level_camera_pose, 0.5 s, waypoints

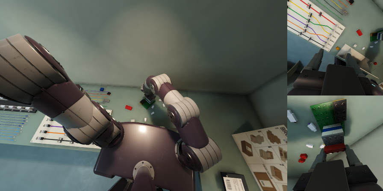R 75 832 486, 27 93 27, -70 0 72, 62. L -353 528 263, 0 100 0, 95 0 30, 74. Base. Head 12 60. Camera 929, 0 87 50, 100 0 0
R519708371527593527430500572062 L412632316500600500595500530074 B500500500 E500500

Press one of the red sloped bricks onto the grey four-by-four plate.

R519709371527593527431499572053 B501500500
